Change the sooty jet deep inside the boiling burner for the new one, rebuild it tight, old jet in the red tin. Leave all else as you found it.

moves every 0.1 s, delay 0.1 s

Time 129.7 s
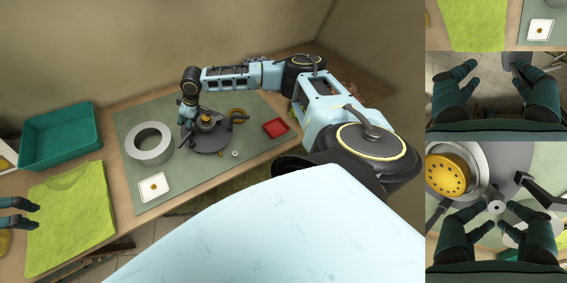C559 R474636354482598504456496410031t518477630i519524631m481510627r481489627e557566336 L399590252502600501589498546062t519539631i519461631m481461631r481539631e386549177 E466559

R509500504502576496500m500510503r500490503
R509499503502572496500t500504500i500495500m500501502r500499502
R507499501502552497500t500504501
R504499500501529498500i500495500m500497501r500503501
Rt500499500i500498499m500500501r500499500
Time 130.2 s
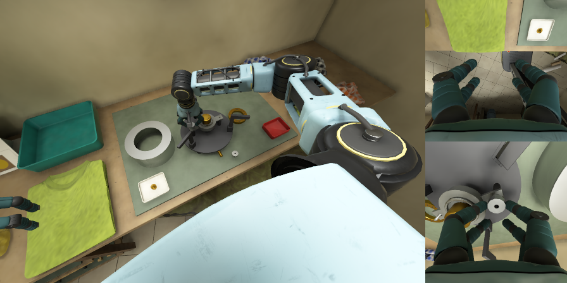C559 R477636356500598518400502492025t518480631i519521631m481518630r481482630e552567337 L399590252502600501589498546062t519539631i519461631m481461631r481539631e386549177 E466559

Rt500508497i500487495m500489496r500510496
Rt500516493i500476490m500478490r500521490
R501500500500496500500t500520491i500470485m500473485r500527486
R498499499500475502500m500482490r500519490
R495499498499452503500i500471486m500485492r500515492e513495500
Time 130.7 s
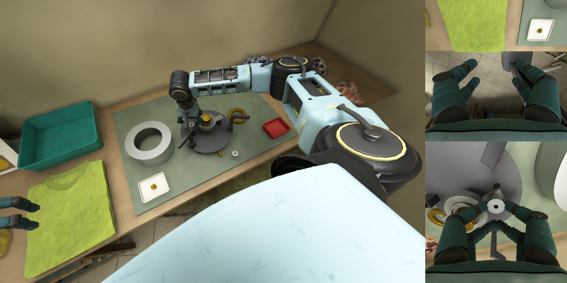C559 R477636356503598518400503500021t518482630i519519631m481505626r481494626e551567336 L399590252502600501589498546062t519539631i519461631m481461631r481539631e386549177 E466559

R494499496498434504500t500518493i500471487m500486493r500514493e516493500
R493499495498427505500i500472487e514493500
R494499493498425505500
R496498491498424505500t500516494i500473488m500488493r500512494
R498498490498424505500t500514495i500475489m500489494r500511495
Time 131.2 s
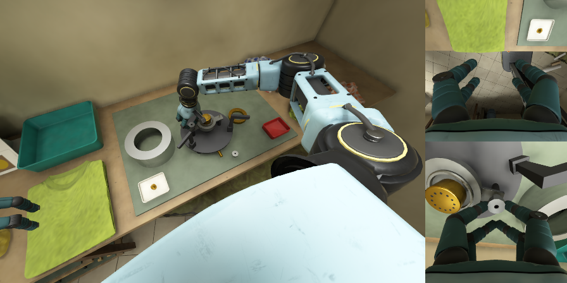C559 R474636355485598509434497425021t518482630i519519631m481505627r481494626e556565336 L399590252502600501589498546062t519539631i519461631m481461631r481539631e386549177 E466559

R500498490498424505500i500476490m500490495r500510495
R502499490498424505500t500513496m500491496r500509496
R503498491498432505500t500510497i500482493m500494497r500507497
R503499496499472502500t500503499i500494498m500498499r500502499e494500501
R501499501500519499500t500499500i500501500m500501500r500499500e503497500
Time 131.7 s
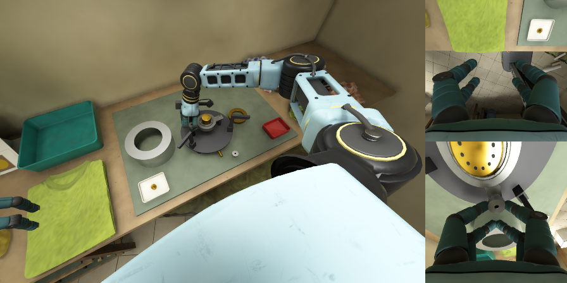C559 R474635351480597486535493407021t518482630i519520631m481506627r481494627e556566336 L399590252502600501589498546062t519539631i519461631m481461631r481539631e386549177 E466559

R501500506501555497500t500497500i500503500m500503500r500497500
R501500507502571496500t500496500i500504500m500504500r500496500
R502500508502575496500
R503500508502576496500i500501500m500505501r500494501e496498501
R505500507502576496500m500510502r500490502e490498502
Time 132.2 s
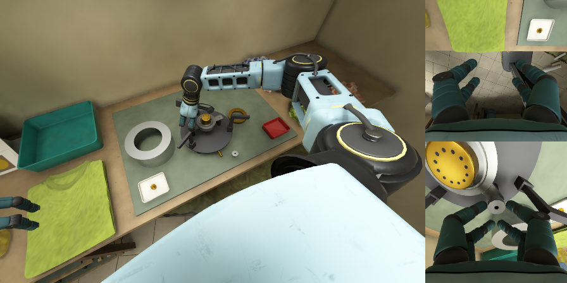C559 R473636353480598500476495403030t518478630i519524631m481510627r481490627e558566336 L399590252502600501589498546062t519539631i519461631m481461631r481539631e386549177 E466559

R507500506502576495500t500500501m500511503r500490503
R509499504502576495500m500509503r500491503
R509499503502572496500t500503501i500494500m500500502r500500502
R507499502502552497500t500504500
Rt500505500i500494499
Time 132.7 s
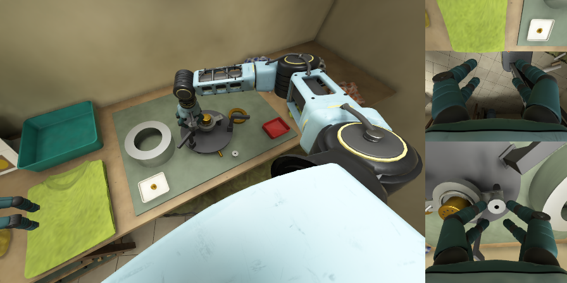C559 R477636356497599517403501476029t518478631i519523631m481521631r481479631e553566337 L399590252502600501589498546062t519539631i519461631m481461631r481539631e386549177 E466559

R502500499501510499500t500504498i500492497m500495498r500505498
Rt500512495i500481492m500484493r500516493
Rt500519492i500471486m500474487r500525487
R501499499500496500500t501520492i500470485m500477487r500523488
R498499498499476502500t501521492i500469485m500483491
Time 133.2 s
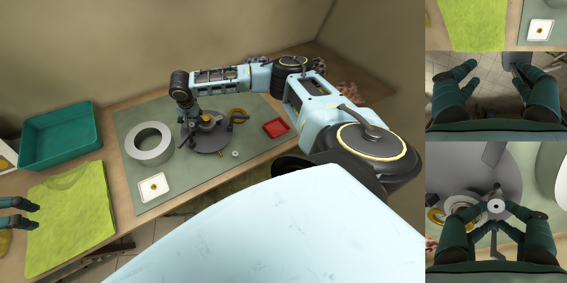C559 R477636356503598518400503501022t518481630i519519631m481506626r481494626e551567336 L399590252502600501589498546062t519539631i519461631m481461631r481539631e386549177 E466559

R495498497498452503500t500520492m500485492r500515492e513495500
R493498495498434504500t500519493i500470486m500486493r500514493e516493500
R493498493498426505500t500517493i500472487m500487493r500513494e515493500
R495498491498424505500t500516494i500473488m500489494r500512494
R496498490498423506500t500515495i500474489m500490495r500510495
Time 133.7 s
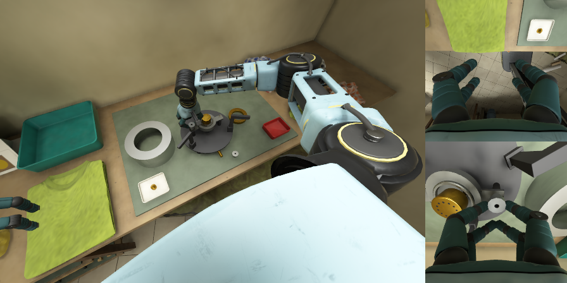C559 R475636355489599513419499442022t518482630i519520631m481505626r481494626e555565336 L399590252502600501589498546062t519539631i519461631m481461631r481539631e386549176 E466559

R498498489498423506500t500514495i500475490m500491496r500509496
R500498489497423506500t501513495i500477490m500492496r500508496
R503498489497423505500t501512496i500478491m500493497r500507497
R504498490498432505500t500509497i500483494m500495498r500505498e490501501
R504499495499472502500t500503499i500494498m500498499r500502499e495499501
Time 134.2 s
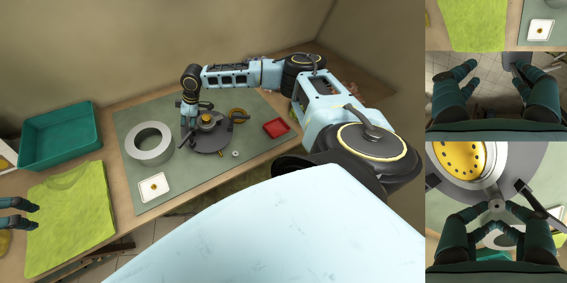C559 R473635351479597490515493401022t518482630i519520631m481506627r481494627e557566336 L399590252502600501589498546062t519539631i519461631m481461631r481539631e386549177 E466559

R502499502500519499500t500499500i500501500m500501500r500499500e502497500
R502500506501555497500t500497500i500503500m500503500r500497500
R502500508502570496500t500496500i500505500m500504500r500496500
R503500508502575496500
R503500508502576496500t500499500i500501500m500509502r500491502e496499501
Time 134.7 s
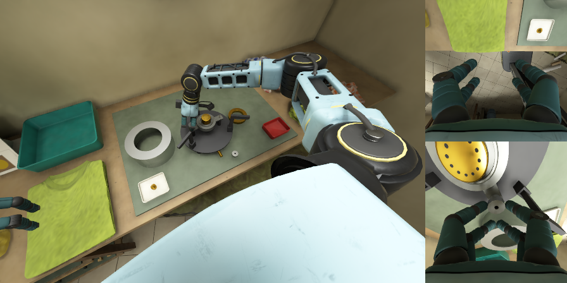C559 R473636352479598495498494400029t518478630i519523632m481509627r481491627e558565336 L399590252502600501589498546062t519539631i519461631m481461631r481539631e386549177 E466559

R505500507502576496500m500511503r500490503e490499502
R506499506502576495500t500500501m500511503r500490503e485500502
R508499504502576495500r500493502e481501502
R509499503502572496500m500505501r500495501
R507499502502552497500r500497501
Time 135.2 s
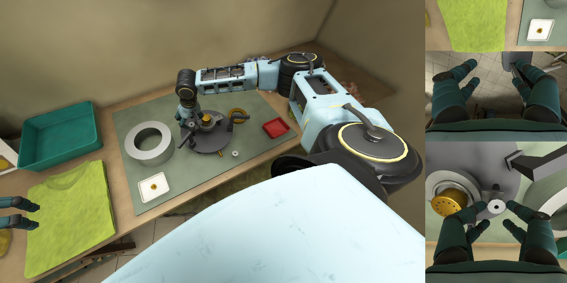C559 R476635356492599515410500456032t518477631i519524632m481521630r481480630e554565337 L399590252502600501589498546062t519539631i519461631m481461631r481539631e386549177 E466559

hold
R502499499501510499500
Rr500499500
hold
hold
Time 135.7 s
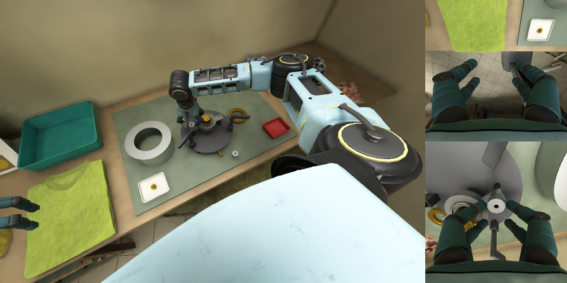C559 R478635356503598518400503501032t518476631i519524632m481523631r481477631e551566337 L399590252502600501589498546062t519539631i519461631m481461631r481539631e386549177 E466559

Rt500506499i500494499m500496500r500505500
Rr500505500
Rt500505500i500494500m500496500
Rt501500500i500499500m500499500r500501500
Rt500507498i500488496m500490497r500511497
Rt500515494i500476490m500479491r500522491
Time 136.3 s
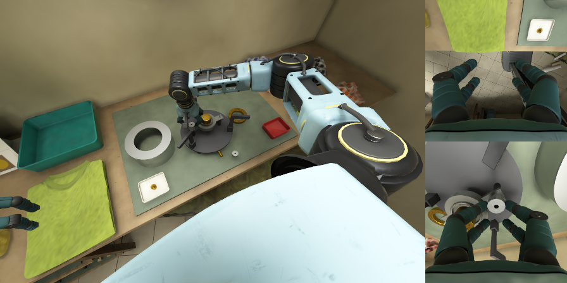C559 R478635356503598518400503501025t518480631i519521632m481519631r481481631e550566337 L399590252502600501589498546062t519539631i519461631m481461631r481539631e386549177 E466559

Rt500521491i500468484m500472486r500528485
Rt500519491i500471485m500481490r500519489
R499499499500487501500t500518493i500472487m500488494r500512494
R496499499499464503500t500517494i500474489m500490496r500510496
R494499497498442504500t500516494i500476489m500491496r500509496
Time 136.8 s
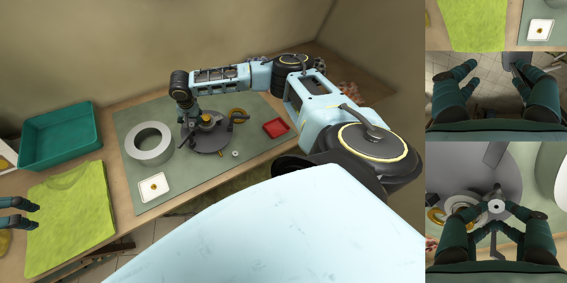C559 R477635356502598518400503498021t518482630i519519631m481506626r481495626e551566337 L399590252502600501589498546062t519539631i519461631m481461631r481539631e386549177 E466559

R493499496498430505500t500515495i500477491m500492497r500508497
R494499494498426505500t500513496i500479492m500494498r500506498
R495499492498425505500t500512496i500480493m500496498r500504498e511497499
R496499491498424505500t500510497i500482494m500497499r500503499e504497500
R498499490498424505500t500509498i500484495m500499500r500500499e501498500
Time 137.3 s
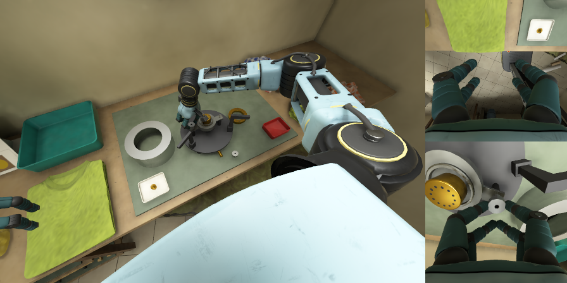C559 R474635354483598507442496418021t518483630i519520631m481507627r481494627e557565336 L399590252502600501589498546062t519539631i519461631m481461631r481539631e386549177 E466559

R501499489498424505500t500507498i500486495m500501500r500499500e496502500
R503499489498424506500i500487496m500502501r500498501e490503501
R503499493498450504500t500503499i500494498m500501500r500499500
R501500499500496501500t500501500i500501500m500499500r500501500
R500500504501540497500t500498500i500502500m500501500r500499500
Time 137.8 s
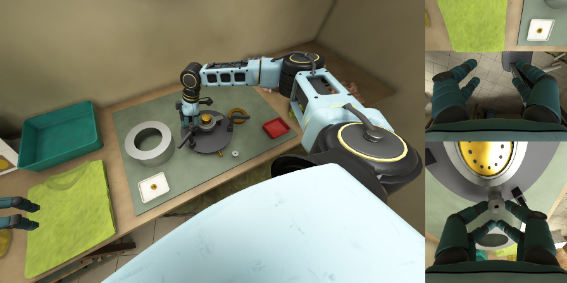C559 R474635350481597484542493409022t518481631i519520632m481508628r481492628e556565336 L399590252502600501589498546062t519539631i519461631m481461631r481539631e386549177 E466559

R500500507502565496500t500496500i500504500m500503500r500497500
R501500508502574496500t500494500i500505500m500510502r500490502
R503500508502575496500t500495500i500502499m500512502r500488502e498497501
R505500507502576496500t500499500m500511502r500489502
R506499506502576496500m500507502r500492502
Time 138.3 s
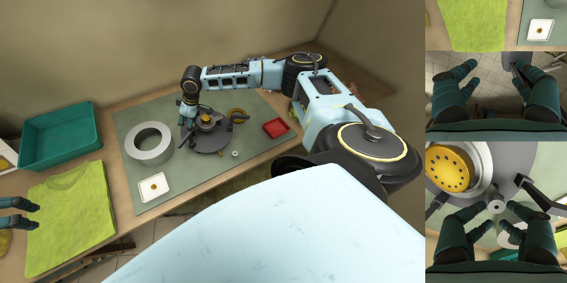C559 R474635354481598502465495406033t518476631i519525632m481515629r481485629e557565336 L399590252502600501589498546062t519539631i519461631m481461631r481539631e386549177 E466559

R508500505502576495500i500499500m500505501
R509499503503576495500m500503501r500497501
R508499502502563496500t500505500i500495500m500496500r500504500e481503501
R505499501502540498500i500495500m500496500
Rt500505500i500495500m500496500
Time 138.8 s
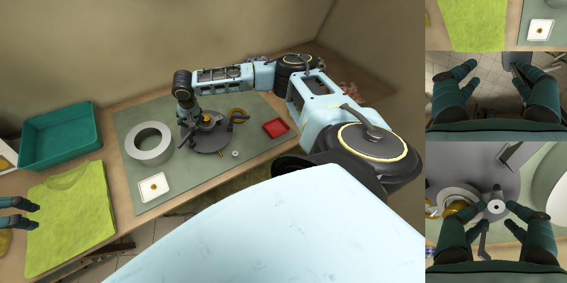C559 R477635356499599517401502485030t518477631i519523631m481522631r481478631e552566337 L399590252502600501589498546062t519539631i519461631m481461631r481539631e386549177 E466559

Rt500503499i500495499m500496499r500504499
Rt500510496i500483493m500485494r500515494
Rt500518492i500472487m500475488r500525488
R499500499500487501500t500519491i500469484m500475487r500525487
R496499498499464502500t500520492i500468484m500483491r500517491
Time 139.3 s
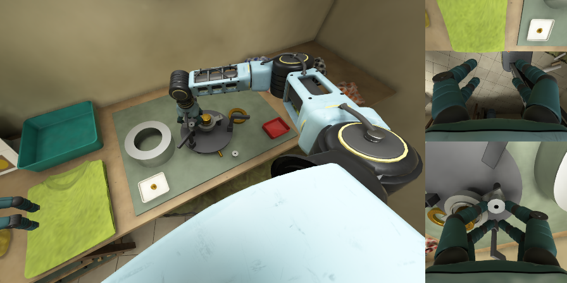C559 R477635356503598518400503501021t518482630i519519631m481507626r481494626e550566337 L399590252502600501589498546062t519539631i519461631m481461631r481539631e386549177 E466559

R495499497498442504500t500518493i500470486m500486493r500514493
R494499495498429505500i500471486r500513493
R494499494498425505500t500517494i500472487m500488494r500512494e515495499
R494499493498424505500t500516494i500473488m500489494r500511494
R496498492498424505500t500519493i500469485m500485492r500515492
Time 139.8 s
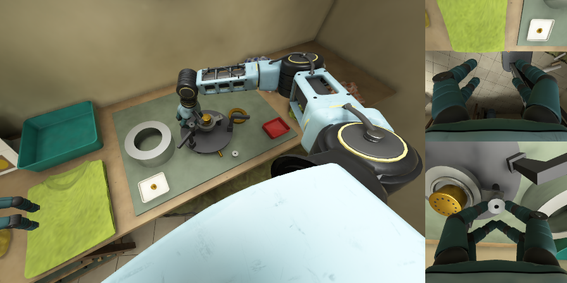C559 R475635355486598511426498432021t518482630i519519631m481506626r481495626e556565336 L399590252502600501589498546062t519539631i519461631m481461631r481539631e386549177 E466559

R498498490498425505500t500520492i500468484m500484491r500516491
R500497490498425506500
R502496490498424506500
R503496491498437505500e487501502
R503497494499460503500
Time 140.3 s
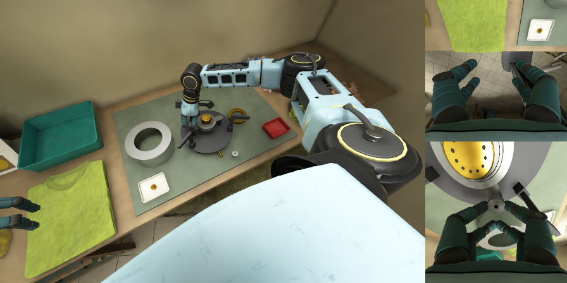C559 R473635351480597487526493404020t518482630i519519631m481505626r481495626e557565336 L399590252502600501589498546062t519539631i519461631m481461631r481539631e386549177 E466559

hold
hold
hold
R501499499
R501497499
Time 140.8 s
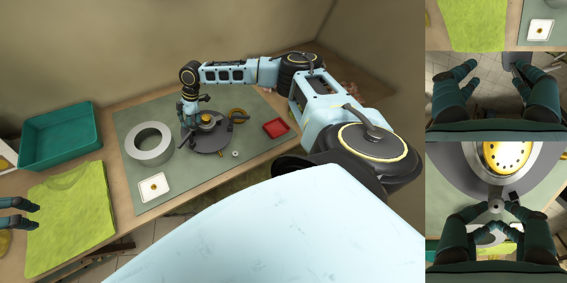C559 R474634350483596480558493419020t518482630i519519631m481505626r481495626e555565336 L399590252502600501589498546062t519539631i519461631m481461631r481539631e386549177 E466559

R501487498
R502474497
R507459488500501500500
R514452477501502500500
R523464462502504499500
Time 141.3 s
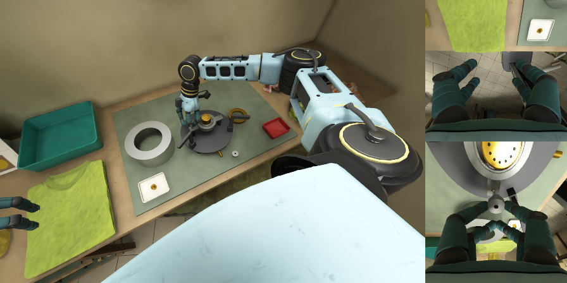C559 R475628349483596480558493418020t518482630i519519631m481505626r481495626e557563337 L399590252502600501589498546062t519539631i519461631m481461631r481539631e386549177 E466559

R530483449502505499500e538489492
R534505442502506498500
R534520440502506498500
R532534444501506498500
R529545450501505499500
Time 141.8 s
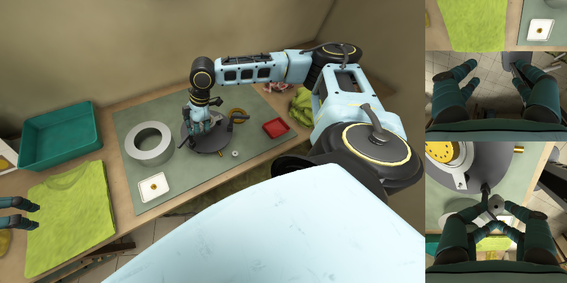C559 R486621330483597486551496414020t518482630i519519631m481505626r481495626e571559334 L399590252502600501589498546062t519539631i519461631m481461631r481539631e386549177 E466559

R523555460501504499500
R518561469
R512561480500502500500
R507557488500501500500e492519499
R504546494
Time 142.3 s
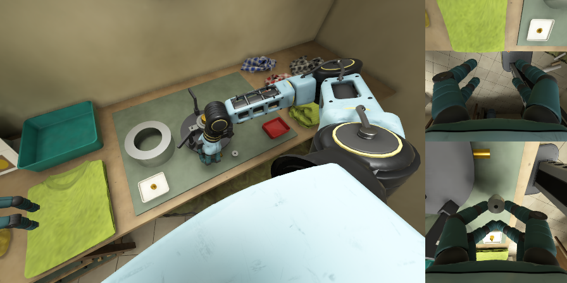C559 R495644314483598488547497412020t518482630i519519631m481505626r481495626e576567330 L399590253502600501589498546062t519539631i519461631m481461631r481539631e386549177 E466559

R502533497
R501519499
R501509500t500515494i500475489m500488493r500512493
Rt500505498i500491497m500496498r500504498
Rt500499500i500501500m500501500r500499500
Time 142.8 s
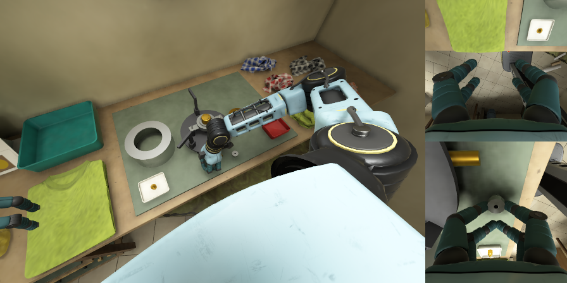C559 R495658313483598488546497411021t518482630i519519631m481506626r481495626e573571330 L399590252502600501589498546062t519539631i519461631m481461631r481539631e386549177 E466559

Rt500497500i500503500m500503500r500497500
Rt500495500i500504500m500505500r500495500
Rt500492501i500507500m500513503r500486503
Rt500495501i500505500m500514504r500485504
Ri500502500m500513504r500487504
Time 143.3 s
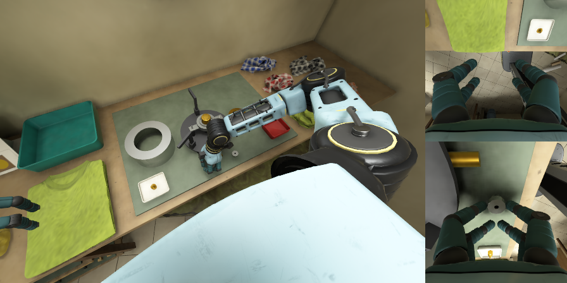C559 R495658313483598488546497411032t518476630i519524631m481512627r481488627e573571330 L399590253502600501589498546062t519539631i519461631m481461631r481539631e386549177 E466559

Rm500508502r500492502
Rm500505501r500495501
hold
hold
R501485499m500501500
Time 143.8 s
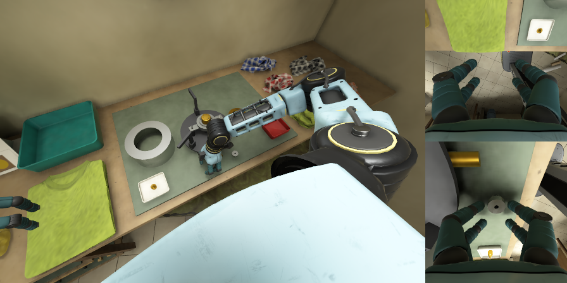C559 R495658313483598488546497411037t518474631i519526631m481525631r481475631e573571330 L399590252502600501589498546062t519539631i519461631m481461631r481539631e386549177 E466559

R500468501m500501500
R500449507501500499500
R500439516501500498500t500494500i500506500m500507500r500494500
R499438530502500497500t500482500i500518500m500518500r500482500
R498443543503500495500t500473500i500528500m500528500r500472500
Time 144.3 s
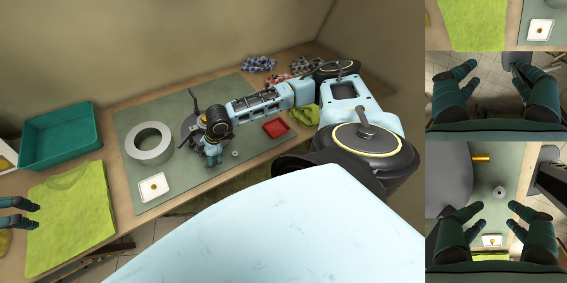C559 R495642316484598489546498411043t518470631i519529631m481529631r481471631e576566330 L399590253502600501589498546062t519539631i519461631m481461631r481539631e386549177 E466559

R497453555504500494500
R497463563504500493500
R496472569505500493500e481487510
R496482570505499492500
R496500566506499493500
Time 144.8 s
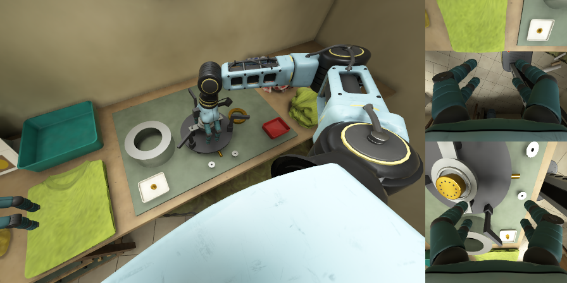C559 R494625341493600495546498411093t518446631i519554631m481554631r481446631e574559333 L399590252502600501589498546062t519539631i519461631m481461631r481539631e386549177 E466559

R497520557505500494500
R499532539504500496500
R501534521
R501524508
hold
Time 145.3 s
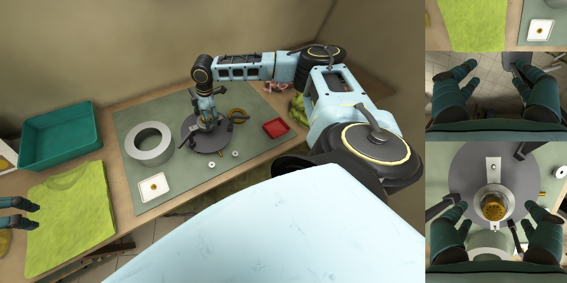C559 R493633359500600499546499411093t518445631i519555631m481555631r481446631e564560335 L399590252502600501589498546062t519539631i519461631m481461631r481539631e386549177 E466559

hold
hold
hold
R501506500
R502512501
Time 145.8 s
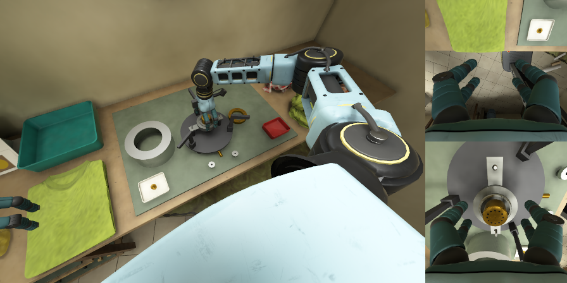C559 R493635360500600500546500411093t518445631i519555631m481555631r481446631e564562336 L399590252502600501589498546062t519539631i519461631m481461631r481539631e386549177 E466559

R502516501
R501516501
R501512500
R501507499
R500503499
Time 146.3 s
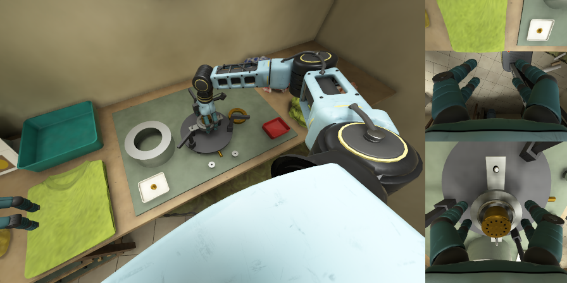C559 R493641360500600500546500411093t518446631i519555631m481555631r481446631e562564335 L399590252502600501589498546062t519539631i519461631m481461631r481539631e386549177 E466559

hold
hold
Rt500505500i500494500m500494500r500506500
Rt500512500i500488500m500488500r500512500
Ri500488500m500488500r500512500
Rt500503500i500494500m500493500r500506500
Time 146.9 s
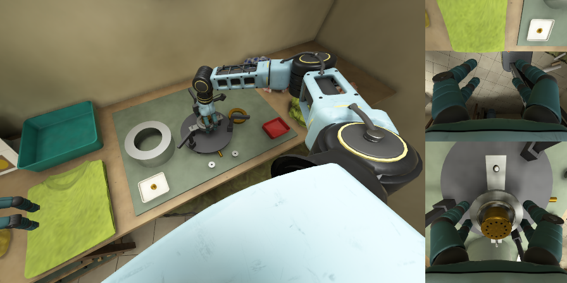C559 R493642360500600500546500411083t518451631i519550631m481550631r481450631e562564335 L399590252502600501589498546062t519539631i519461631m481461631r481539631e386549177 E466559

R501499499t500514500i500478499m500477499r500522499
Rt500527496i500459492m500458492r500541492
Rt500535493i500449485m500449485r500551485
Rt500533493i500451485r500550485
Rt500529495i500454488m500454488r500546488
Rt500526496i500458490m500458490r500541490
Rt500524497i500462492m500461492r500538492
Rt500522497i500464493m500463493r500536493
Rt500521498i500465494m500465494r500534494
R501494499t500520498i500467494m500466494r500533494
R501484499i500467495
R502469501501501500500m500467495r500532495
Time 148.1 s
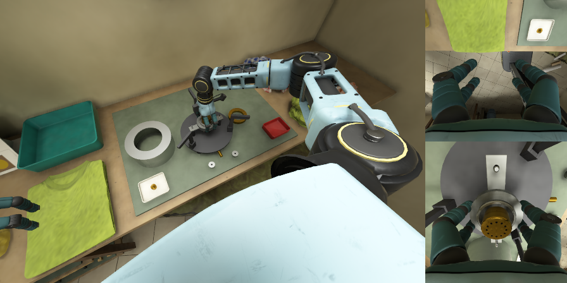C559 R493642360500600500546500411072t519457631i519545631m481544631r481456631e562564335 L399590252502600501589498546062t519539631i519461631m481461631r481539631e386549177 E466559

R504453503501503500500e508480501
R513450512500510500500
R528459526500521500500
R541481538499531500500
R549501545500536500500
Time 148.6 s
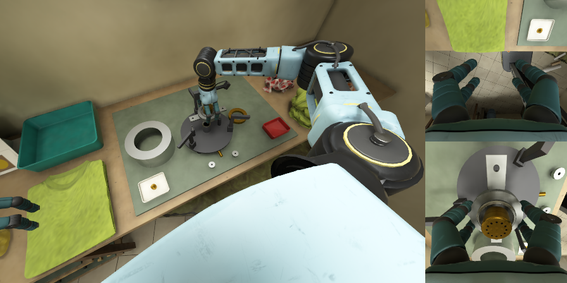C559 R497626364500600500537501407072t519457631i519545631m481545631r481456631e567558335 L399590252502600501589498546062t519539631i519461631m481461631r481539631e386549177 E466559

R553516545500539500500
R555524543500539499500
R558528539500540499500
R560529535501540499500e509506495
R563529531501540500500t499520498m501466494r501533494e510506495
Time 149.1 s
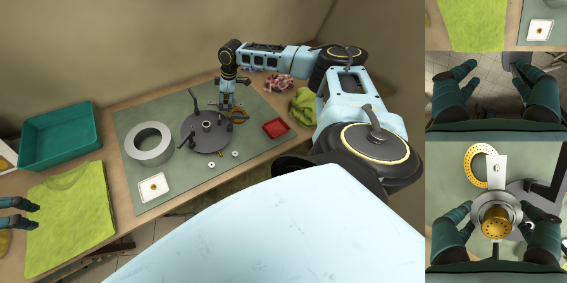C559 R517632382500600499484499401072t519457631i519545631m481545631r481456631e573560332 L399590252502600501589498546062t519539631i519461631m481461631r481539631e386549177 E466559

R565529527501540500500e508506496
R567529523501540500500
R568528520501540499500
R565529516501537499500
R559530513501534499500
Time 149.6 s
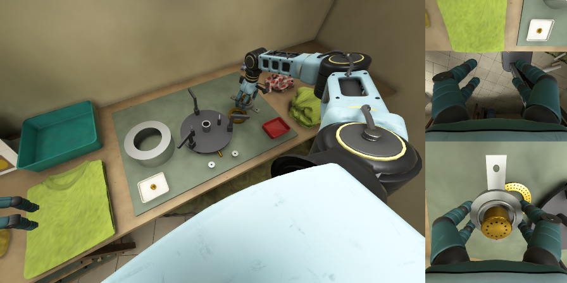C559 R544645394499600499432499427072t519456631i519545631m481545631r481456631e577563330 L399590252502600501589498546062t519539631i519461631m481461631r481539631e386549177 E466559

R545529508501526499500
R527527504
R512520501
R503512499
R499505498t500510500i500483499m500482499r500517499
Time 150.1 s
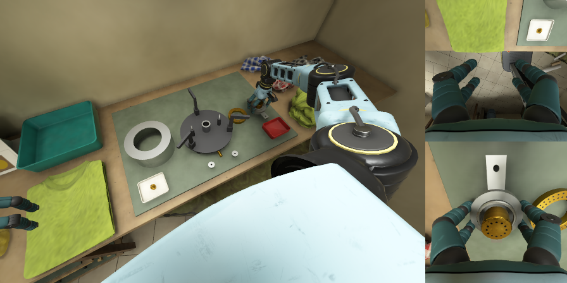C559 R562658398500600500411500454072t519456631i519545631m481545631r481456631e573569330 L399590252502600501589498546062t519539631i519461631m481461631r481539631e385549177 E466559

Rt500499500i500499500m500499500r500499500
Rt500498500i500502500m500502500r500498500
R500500499500500500500t500497500i500504500m500504500r500497500
Rt500491500i500510500m500510500r500492500
Rt500490500r500491500
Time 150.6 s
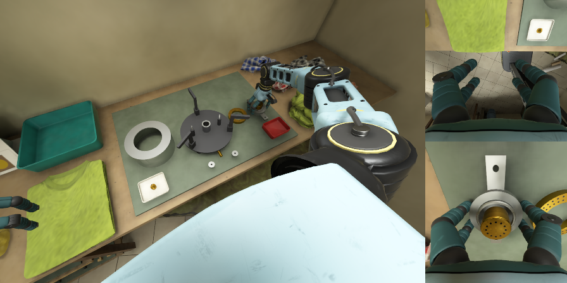C559 R562659399500600500411500454077t519453631i519547631m481547631r481453631e573570330 L399590252502600501589498546062t519539631i519461631m481461631r481539631e386549177 E466559

Rt500494500i500505500m500505500r500494500
Rt500499500r500498500
Rt500501500
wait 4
R499498498
hold
hold
